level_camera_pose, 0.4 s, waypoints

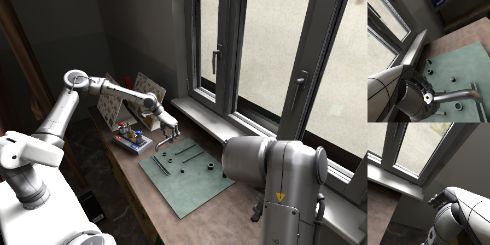R 194 466 307, -1 100 1, 96 0 27, 104, tips 9 -10 133, 25 112 135, 7 113 135, -11 113 131. L -115 750 939, 0 100 1, -91 -1 41, 18, tips 16 -34 134, 26 -67 136, 6 -68 135, -11 -47 60. Base. Camera 1690, -3 57 82, 100 5 0
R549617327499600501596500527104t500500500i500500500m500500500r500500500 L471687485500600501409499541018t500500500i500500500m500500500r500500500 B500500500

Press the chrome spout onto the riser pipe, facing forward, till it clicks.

L450682497497600497407498536003t503470488i497515495m500516493
